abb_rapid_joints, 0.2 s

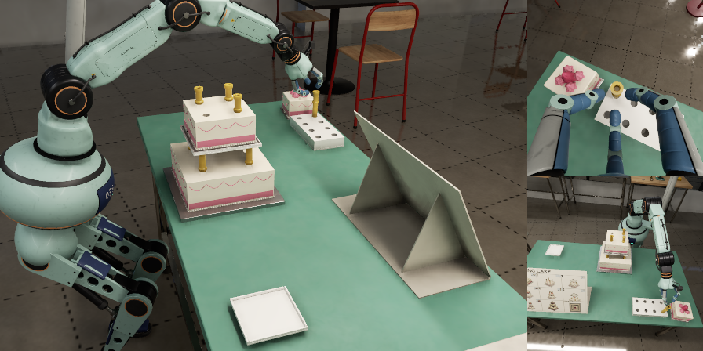R joints -30 44 63 12 27 94, 647 420 158, 45 44 -78, 33 -89 -32, 34, tips 0 -25 146, 22 13 147, -22 12 147. Torso joints 153. Base. Camera 510 -1309 779, -1 87 -50, 100 2 1
MoveAbsJ [-29.5,43.5,62.8,11.7,26.7,94.1], vmax, fine, tool0;
g_MoveTo 34.2;
Set_thumb [0.0,-25.4,146.1];
Set_index [21.7,12.8,146.8];
Set_middle [-21.6,12.2,146.9];
Set_torso [153.2];
Set_base [0.0,0.0,0.0];

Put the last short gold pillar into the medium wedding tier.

MoveAbsJ [-29.4,47.1,59.4,11.4,26.4,94.6], vmax, fine, tool0;
g_MoveTo 34.3;
Set_thumb [0.0,-25.5,146.1];
Set_index [21.5,12.0,146.8];
Set_base [-0.1,0.0,0.0];
